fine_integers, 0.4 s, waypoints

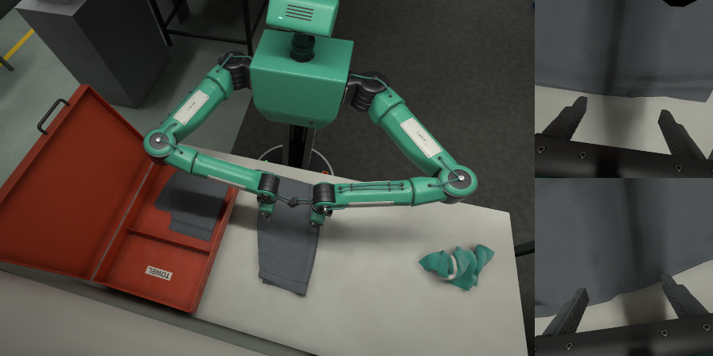R 468 -15 909, 0 0 -100, 100 1 0, 94. L 469 169 930, -1 0 -100, -100 1 1, 93. Base. Camera 834 111 1944, -43 -15 -89, -25 97 -4
46847,-1532,90868,-22017,-22335,-9,9434,46908,16852,92981,22015,-22344,-50,9261,0,0,0

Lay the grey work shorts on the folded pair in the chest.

47313,-1324,90886,-22221,-22207,50,9434,47410,16712,93028,22035,-22363,27,9561,1,0,-1
